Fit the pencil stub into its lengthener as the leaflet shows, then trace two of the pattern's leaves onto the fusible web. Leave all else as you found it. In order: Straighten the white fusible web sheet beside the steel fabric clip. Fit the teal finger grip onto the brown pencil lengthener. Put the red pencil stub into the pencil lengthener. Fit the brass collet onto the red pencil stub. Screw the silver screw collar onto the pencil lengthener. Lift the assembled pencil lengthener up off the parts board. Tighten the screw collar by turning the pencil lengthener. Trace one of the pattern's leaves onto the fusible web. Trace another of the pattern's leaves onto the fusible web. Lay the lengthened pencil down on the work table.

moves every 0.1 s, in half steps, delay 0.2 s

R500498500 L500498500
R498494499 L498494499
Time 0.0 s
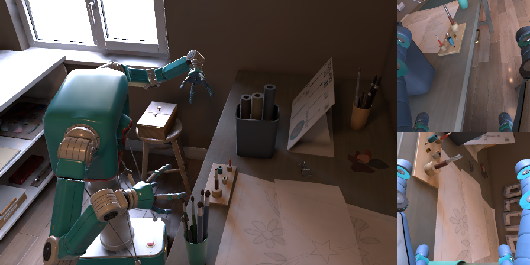C536 R471705462574533559567469433126t500427623i572500623m500572623r428500623e385743436 L493712625503530405409462485126t500573623i573500623m500427623r427500623e431729694

R498486499e493484496 L498486499e498492499
R497476501e487472495 L497476501e499480497
R497468501e486462497 L497466501e497470496
R498462499e488456496 L500460500e497464496
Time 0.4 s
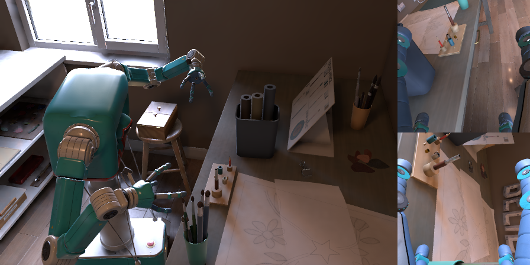C536 R471703462574533559567469433126t500427623i572500623m500572623r428500623e385741436 L493710625503530405409462485126t500573623i573500623m500427623r427500623e431728694

R500452500e490450493 L500452500e499458497
R499446502e494446490 L498446499e501454498
R497446501e493448492 L498446499e501454498
R498454499e493454496 L500454500e499458497
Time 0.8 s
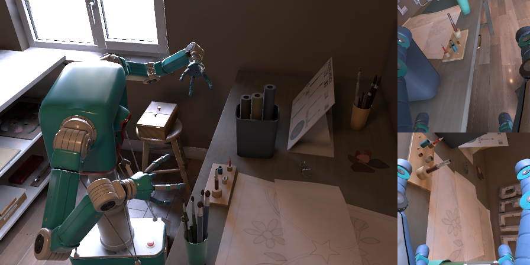C536 R471694462574533559567469433126t500427623i572500623m500572623r428500623e383731434 L493701625503530405409462485126t500573623i573500623m500427623r427500623e431720693

R500458500e494458499 L499460502e497460496
R500454500e495454497 L497456501e498458499
R498456499e494456499 L498456499e498458499
R498458499e494458499 L500456500e499458497
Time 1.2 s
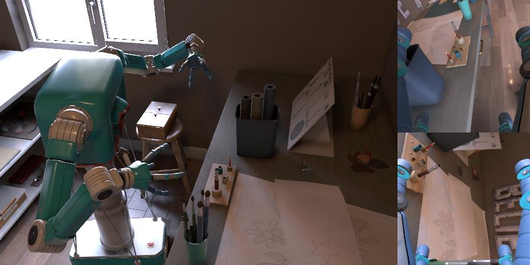C536 R471684462574533559567469433126t500427623i572500623m500572623r428500623e382720433 L493691625503530405409462485126t500573623i573500623m500427623r427500623e431710693

R500456500e496456498 L500456500e499458497
R499458502e496458500 L500458500e498460499
R499458502e496458500 L500458500e498460499
R500458500e496458500 L497458501e498460499
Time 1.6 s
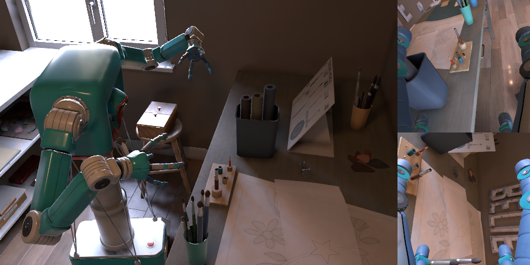C536 R471674462574533559567469433126t500427623i572500623m500572623r428500623e381710432 L493681625503530405409462485126t500573623i573500623m500427623r427500623e431701693

R498458499e496456500 L497458501e498460499
R498456499e494456499 L500456500e498458499
R500454500e496454498 L500454500e500458500
R500456500e496456498 L500456500e500458500
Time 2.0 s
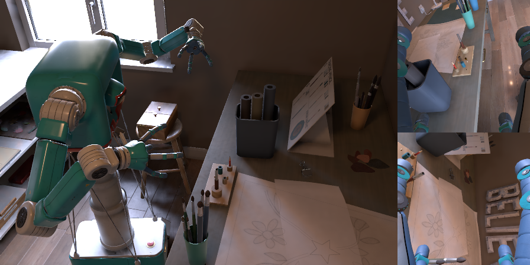C536 R470666462574533559567469433126t500427623i572500623m500572623r428500623e380700432 L493672625503530405409462485126t500573623i573500623m500427623r427500623e431691692

R498460499e496458500 L498460499e498462499
R498460499e496460500 L498460499e498462499
R499458502e496458498 L500458500e498460499
R499458502e496456498 L500458500e500460500
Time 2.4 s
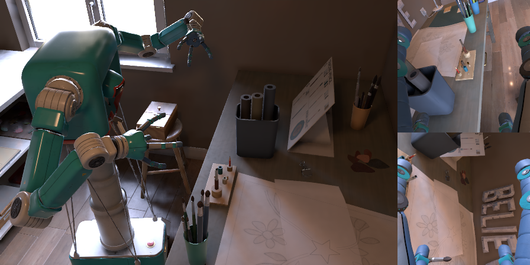C536 R471657462574533559567469433126t500427623i572500623m500572623r428500623e379690431 L493663625503530405409462485126t500573623i573500623m500427623r427500623e431682692

R500458500e496458498 L500458500e498462499
R498462499e495460502 L497464501e496464498
R498474499e490468506 L497472501e495470497
R499484502e492480502 L498482499e496480498
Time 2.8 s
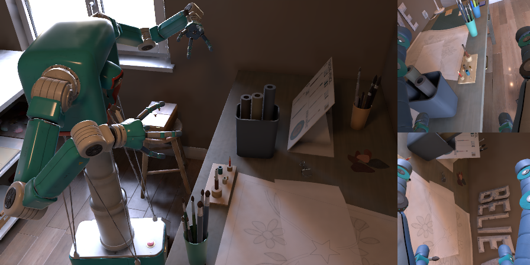C536 R471648462574534558567469433126t500427623i572500623m500572623r428500623e379680431 L493655625503530405409462485126t500573623i573500623m500427623r427500623e431673692

Re496490500 L500492500
R498496499
hold
hold
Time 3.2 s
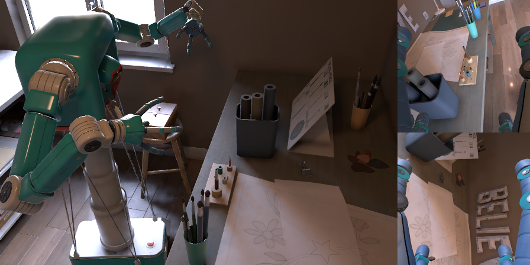C536 R471645462574533559567469433126t500427623i572500623m500572623r428500623e377675431 L493652625503530405409462485126t500573623i573500623m500427623r427500623e430669692

hold
Re487484491
Re466458479
Re455440473
Re457432474
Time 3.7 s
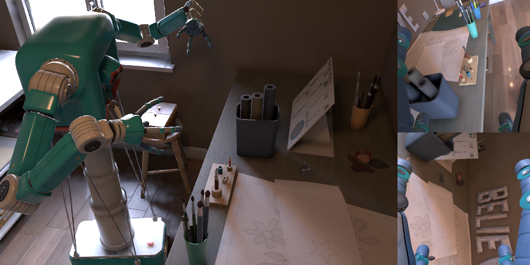C536 R471645462574533559567469433126t500427623i572500623m500572623r428500623e376674431 L493652625503530405409462485126t500573623i573500623m500427623r427500623e430669692

Re462432477
Re467432482
Re470430484
Re475432487
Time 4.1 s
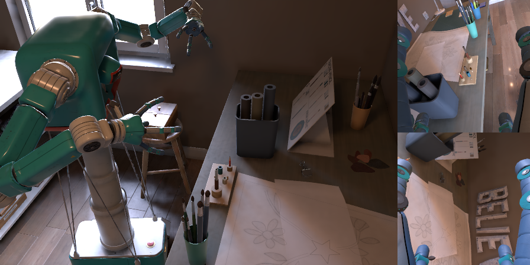C536 R471645462574534558567469433126t500427623i572500623m500572623r428500623e367660425 L493652625503530405409462485126t500573623i573500623m500427623r427500623e430669692

Re486456492
hold
hold
hold
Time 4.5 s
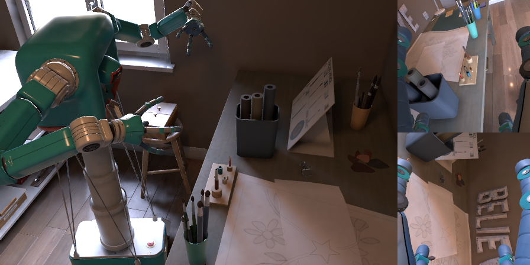C536 R471645462574534558567469433126t500427623i572500623m500572623r428500623e362646422 L493652625503530405409462485126t500573623i573500623m500427623r427500623e430669692

hold
B501500498
B503500491
B506500479
R498498499 L501498498 B510499465
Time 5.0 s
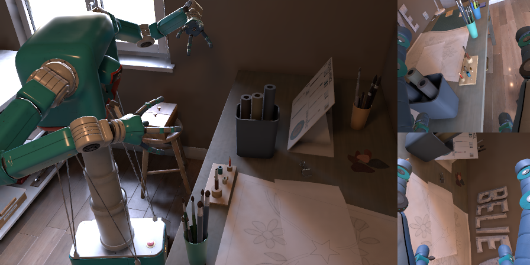C536 R471645462574533558567469433126t500427623i572500623m500572623r428500623e362646422 L493652625503530405409462485126t500573623i573500623m500427623r427500623e431669692

B514499454
B517498446
R501498498 B519497439
L500498500 B521496433
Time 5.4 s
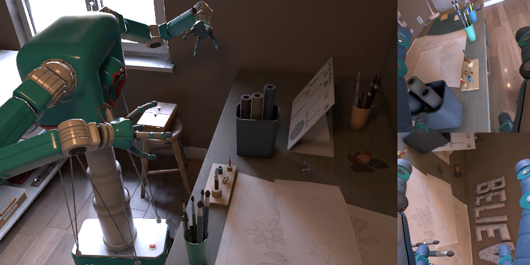C536 R465645455579533552561469427126t500427623i572500623m500572623r428500623e353647425 L502652615495530405408462493126t500573623i573500623m500427623r427500623e446669687

R498498499 L499498497 B523495434
B525493433
B525493436
B524492441
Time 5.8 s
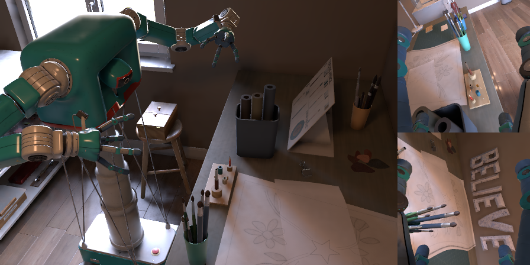C536 R448645440588533533543469415126t500427623i572500623m500572623r428500623e333647436 L520652588474530408409462513126t500573623i573500623m500427623r427500623e481669671

B523489445
B522488449
B521487454
B519486463
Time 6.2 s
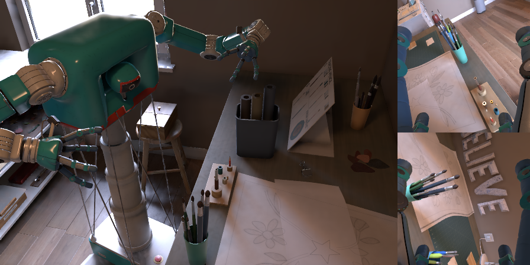C536 R429645429594533511522469408126t500427623i572500623m500572623r428500623e315647452 L533652556453530417414462535126t500573623i573500623m500427623r427500623e514669646

B517484472
L499498502 B514483483
R502498501 L500496504 B511482492
L500496504 B508481500
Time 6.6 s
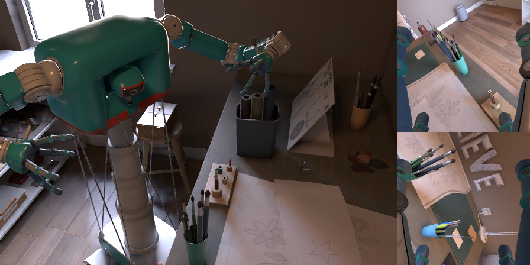C536 R413645424594533495506469405126t500427623i572500623m500572623r428500623e305647466 L538652531439530426422462549126t500573623i573500623m500427623r427500623e535669622

R498496504 B506481505
B505481510
B507481519
R503498499 B509481528
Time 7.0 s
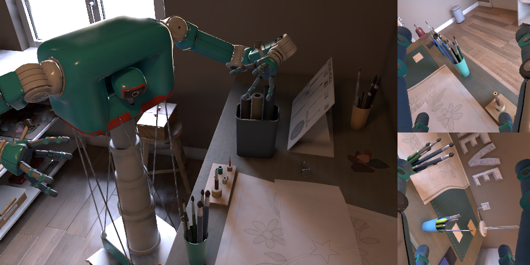C536 R412645422594534492503469405126t500427623i572500623m500572623r428500623e305647467 L539652526437530428423462551126t500573623i573500623m500427623r427500623e539669618

B511482543
L501498503 B513482555
B516483566
R503498499500498500500 L502500501 B518484578
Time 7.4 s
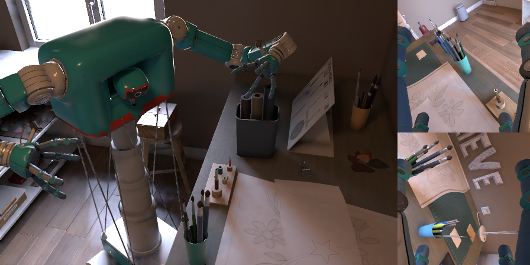C536 R419645420594533496507469405126t500427623i572500623m500572623r428500623e311646460 L542652529440530425421462548126t500573623i573500623m500427623r427500623e538669621

L502500501 B519485589
R502498501 L499498502 B521487597
B522489601
L502498501 B524491606
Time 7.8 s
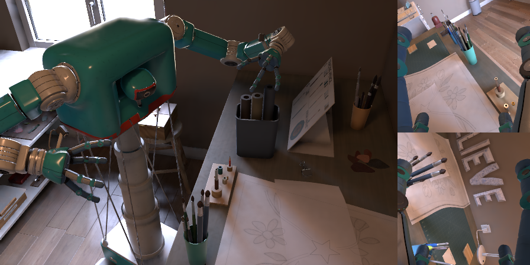C536 R442645417594533510521469407126t500427623i572500623m500572623r428500623e329647442 L549652543451530418415462536126t500573623i573500623m500427623r427500623e532669633

R502498501 L501498503500498500500 B525492609
B526494609
B526496610
B525498607
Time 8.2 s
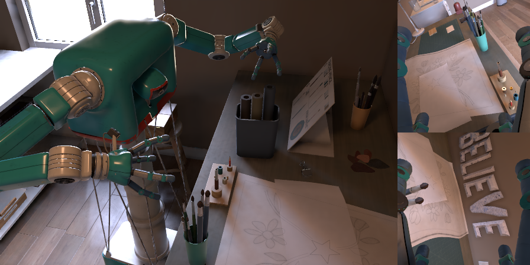C536 R479645419589533531541469414126t500427623i572500623m500572623r428500623e363647418 L554652566471530409409462516126t500573623i573500623m500427623r427500623e517669650

L500498500 B524500602
B523502594
L500498500 B522504584
B521506575
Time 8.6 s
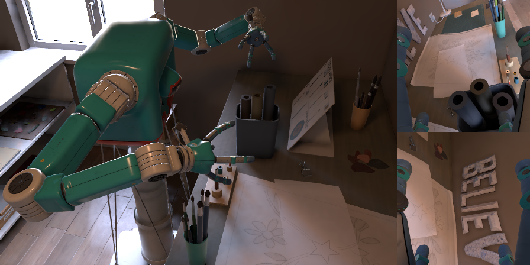C536 R520645433577533554563469429126t500427623i572500623m500572623r428500623e409647400 L553652594497530405408462491126t500573623i573500623m500427623r427500623e495669665

B520508565
B518509553
R498498499 L501498498500502500500 B515511540
B513512529
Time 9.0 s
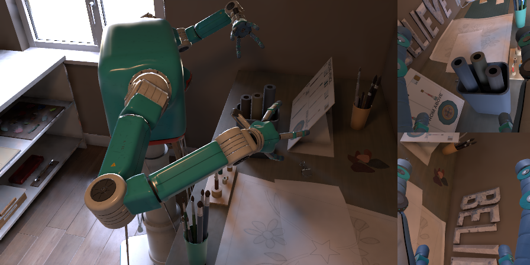C536 R554645454562533571579469446126t500427623i572500623m500572623r428500623e454647395 L546652619521530407413462468126t500573623i573500623m500427623r427500623e472669673

R496496498 B511513521
B509514515
R497498496500502500500 L499498497 B507515511
B505516506
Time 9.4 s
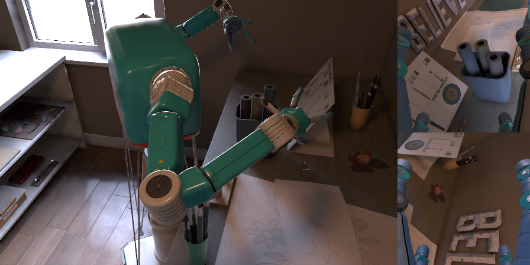C536 R570645469552533579585469457126t500427623i572500623m500572623r428500623e479647397 L541652631532530410418462458126t500573623i573500623m500427623r427500623e461669675

hold
hold
hold
hold
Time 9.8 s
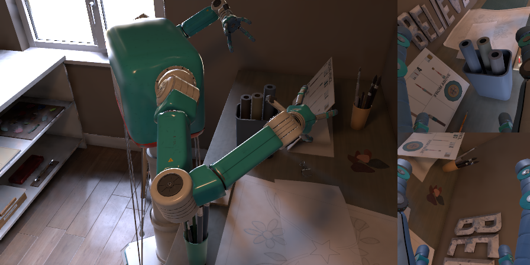C536 R573645471551533579586469458126t500427623i572500623m500572623r428500623e483647398 L541652632534530411419462456126t500573623i573500623m500427623r427500623e460669675

R504508502496490500500 Lt500492500i492500500m500508500r508500500 B500500500
R506522506490480501500 Lt500488500i488500500m500512500r512500500
R514544512480462503500 Lt500489500i488500500m500512500r512500500
R524564518470446504500 Lt500491499i489500499m500511499r511500499
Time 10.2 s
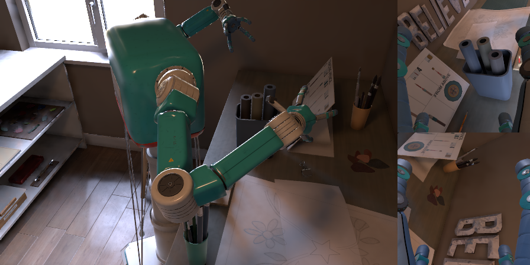C536 R573646471548535580587469461126t500427623i572500623m500572623r428500623e484647398 L541652632534530411419462456126t500571623i571500623m500429623r429500623e459669675

R526566519469442506500 Lt500493500i489500500m500511500r511500500
R520560518472446505500 Li489500500m500511500r511500500
R516558516473450504500 Lt500495500i488500500m500512500r512500500
R517556514474452502500 Lt500494500i489500500m500511500r511500500
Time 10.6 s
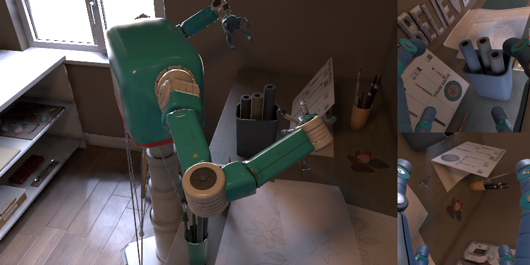C536 R577659475517551584595468500126t500427623i572500623m500572623r428500623e503643400 L541652632534530411419462456100t500558623i556500623m500444623r444500623e459669675

R519552515474454502500e588518543 Lt500492500i495500500m500505500r505500500
R519556519475452500500 Lt500491500i495500500m500505500r505500500
R523568524471442495500 Lt500491500
R526578528468434487500 Lt500501500i494500499m500506499r506500499
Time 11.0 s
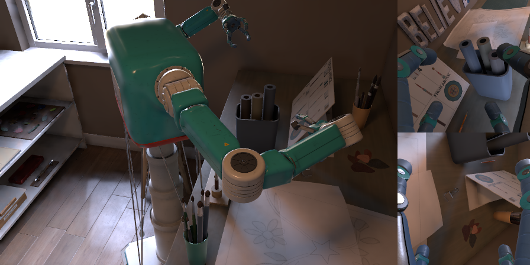C536 R581672477486567573588474540126t500427623i572500623m500572623r428500623e523642407 L541652633534530411419462456082t500551623i544500623m500456623r456500623e460669675

R526580528470432479500 Lt500492499i482500497m500518497r518500497
R523582529471430473500 Lt500496500i495500500m500505500r505500500
R521580528475430471500 Lt500487498i489500498m500511498r511500498
R522582526476428469500 Lt500501500i509500501m500491501r491500501
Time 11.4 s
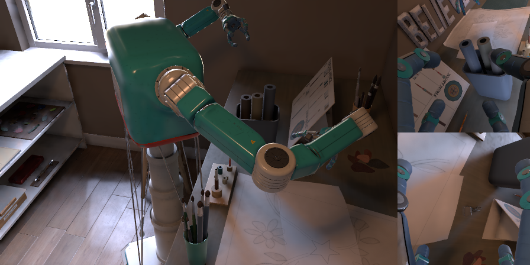C536 R586690482463582544556482581126t500427623i572500623m500572623r428500623e542650424 L541652633534530411419462456070t500545623i538500622m500462622r462500622e459669675

R522584526478432470500
R524584527479436471500 Lt500505501
R524584527485446474500
R525586529492456477500
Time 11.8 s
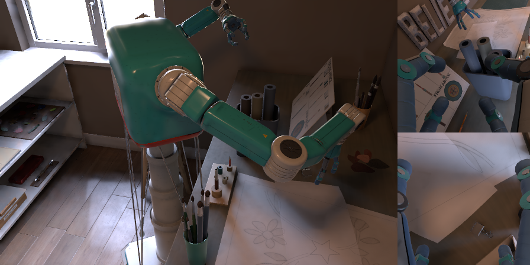C536 R591710487469595508503493600126t500427623i572500623m500572623r428500623e551656438 L541652633534530411419462456062t500539623i537500623m500463623r463500623e460669675

R529586530496464482500
R531584531500470484500
R528582529501472485500
R522572526500476487500
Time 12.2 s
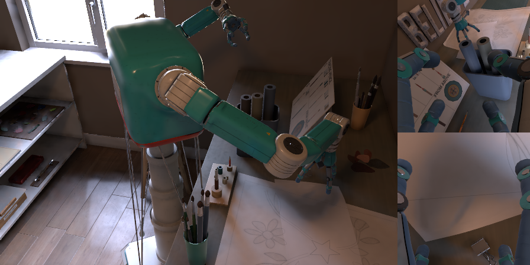C536 R597729493485598492467503594126t500427623i572500623m500572623r428500623e554663449 L541652632534530411419462456069t500541623i541500623m500459623r459500623e460669675

R517552518499482490500
R510530510499490493500
R503510504
hold
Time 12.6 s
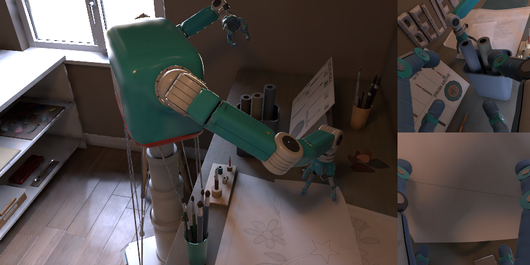C536 R603745498496599489451507587126t500427623i572500623m500572623r428500623e554669459 L541652633534530411419462456069t500541623i541500623m500459623r459500623e460669675

hold
hold
R500498500
hold
L496496498
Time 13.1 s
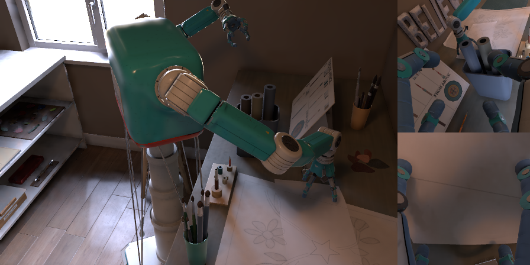C536 R604747499497599489450508586126t500427623i572500623m500572623r428500623e554669460 L541652633534530411419462456069t500541623i541500623m500459623r459500623e460669675

L496494498
hold
hold
R498498499
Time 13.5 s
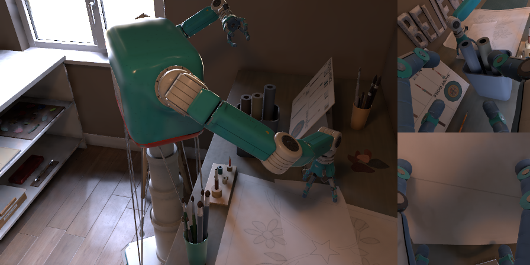C536 R604747499497599490450508586126t500427623i572500623m500572623r428500623e554669460 L541652632534530411419462456069t500541623i541500623m500459623r459500623e459669675

R497508494
R496518491
R497520494
R499518497
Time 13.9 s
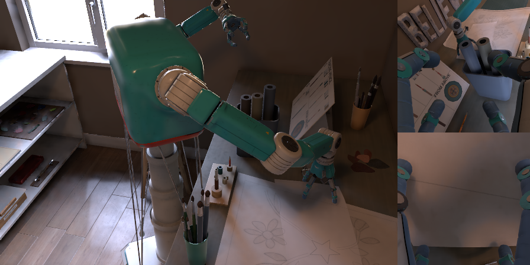C536 R604749498497599489450508586126t500427623i572500623m500572623r428500623e554670460 L541652632534530411419462456069t500541623i541500623m500459623r459500623e460669675

R498514499500498500500
R498510499
hold
R498502499
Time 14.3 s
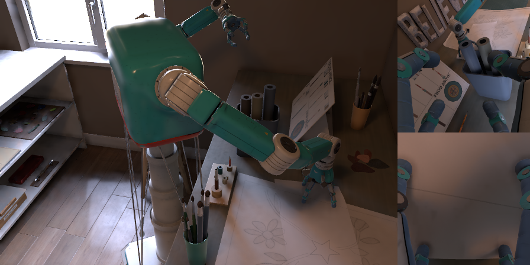C536 R603753497497599489449508586126t500427623i572500623m500573623r428500623e553672461 L541652632534530411419462456069t500541623i541500623m500459623r459500623e460669675

hold
hold
R498504499 L498498499
R497506501499500502500
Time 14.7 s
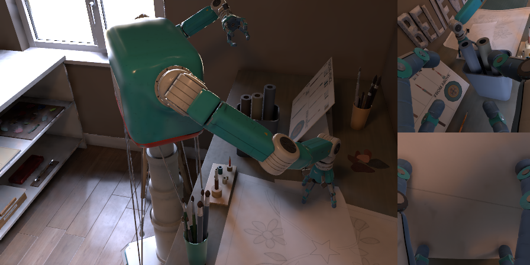C536 R603753497497599490449507586126t500427623i572500623m500573623r428500623e553672461 L541652632534530411419462456069t500541623i541500623m500459623r459500623e460669675

R492508502500500504500r499500500
R484510505
R475510509
R467508510
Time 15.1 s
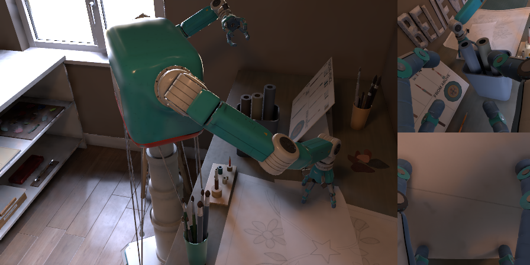C536 R603753498497600491449506586126t500427623i572500623m500572623r426500623e553672461 L540652632534530411419462456069t500541623i541500623m500459623r459500623e459669675

R464508508r503500501
R464508508
R464508508496500503500m500502500r505500502
R465508506m500502499
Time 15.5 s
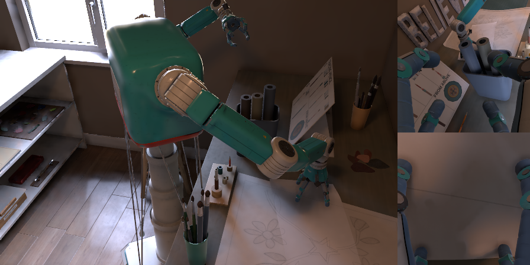C536 R598753500497600492449505586126t500427623i572500623m500571624r424500622e551673459 L541652632534530411419462456069t500541623i541500623m500459623r459500623e459669675

R465508506r506500502
R464508508m500502499r506500502
R464508508
R464508508r507500503
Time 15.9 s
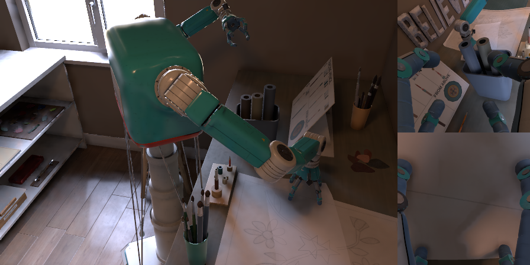C536 R592753502497600492450505586126t500427623i572500623m500572623r425500622e550674456 L541652632534530411419462456069t500541623i541500623m500459623r459500623e459669675

R464508508
R467508507r507500503
R470508504
R477508501r508500503
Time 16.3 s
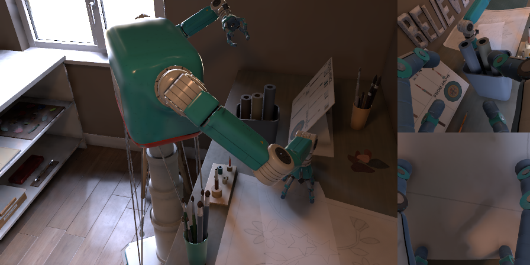C536 R585753505497600492450506586126t500427623i572500623m500573623r425500622e548676454 L541652632534530411419462456069t500541623i541500623m500459623r459500623e459669675

R485508499r508500504
hold
Rm500500501r509500504
hold
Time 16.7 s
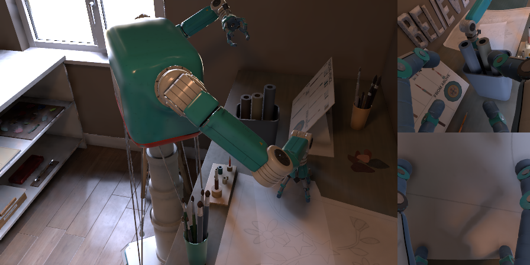C536 R583753506497600492450506586126t500427623i572500623m500573623r426500622e547676453 L541652632534530411419462456069t500541623i541500623m500459623r459500623e459669675

hold
R493504496m500499500r509500503
R493498496r510500503
R495484497
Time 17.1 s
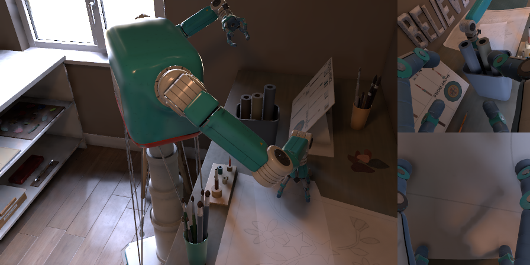C536 R583753506497600492450505586126t500427623i572500623m500574624r426500623e547676453 L541652632534530411419462456069t500541623i541500623m500459623r459500623e459669675

R496470498
R499454497500496500500r499500500
R501442498502494496500r494500498
R503426495506488489500r493500498
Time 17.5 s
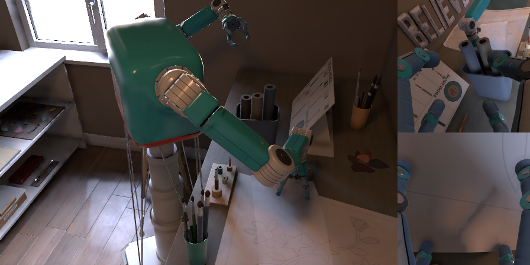C536 R582749505496599491449506586126t500427623i572500623m500573623r435500626e548675452 L541652632534530411419462456069t500541623i541500623m500459623r459500623e459669675

R504410493507480483500r495500498
R507402492508476481500
R507398495510474482500
R506396494510474482500
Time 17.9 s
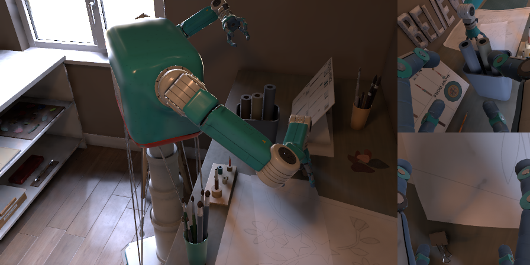C536 R583732505506600495440508580126t500427623i572500623m500573623r428500624e549668445 L541652632534530411419462456069t500541623i541500623m500459623r459500623e459669675

R507396492510474481500
R507398490511472479500
R509398491512470477500
R512400491513464473500
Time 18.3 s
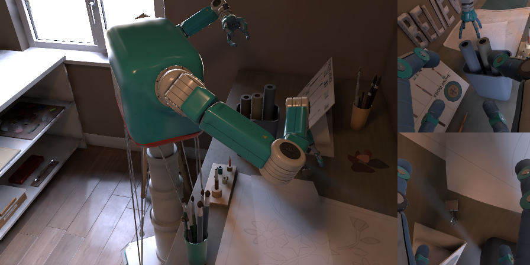C536 R585709504521598506426512567126t500427623i572500623m500573623r428500623e549657435 L541652632534530411419462456069t500541623i541500623m500459623r459500623e459669675

R513400489515458467500
R514400487518454467500
R515400485519452465500
R514406487519454465500
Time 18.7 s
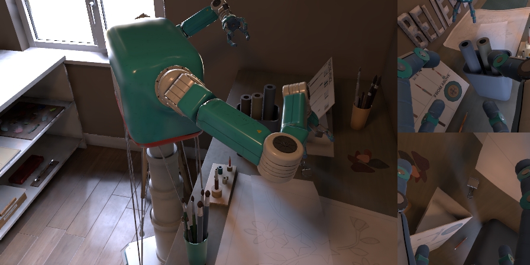C536 R589687502538589525414524545126t500427623i572500623m500573623r428500623e544643423 L541652632534530411419462456069t500541623i541500623m500459623r459500623e459669675

R515414490517458468500
R511436492512470477500
R507460495508482486500
R504480497504492493500
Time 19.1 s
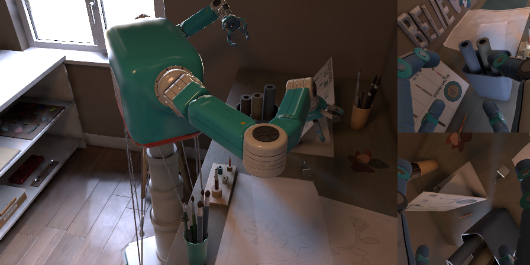C536 R593667500546574549411542520126t500427623i572500623m500573623r428500623e533628412 L541652632534530411419462456069t500541623i541500623m500459623r459500623e459669675

hold
hold
hold
hold
